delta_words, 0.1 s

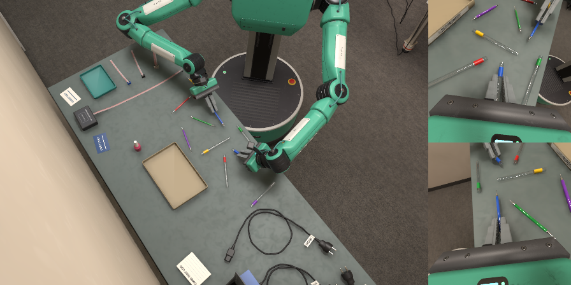R -2 1445 860, 39 68 -62, -85 2 -52, 6. L 111 1448 650, -56 70 43, 59 -2 80, 10. Camera 1472, 0 90 44, 100 0 0

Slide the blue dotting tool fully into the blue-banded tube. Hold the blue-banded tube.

R up 26 away 1 tipaway 2 cw 5 tipright 4 close 6 L left 15 up 15 away 3 tipaway 3 ccw 5 tipright 2 close 2
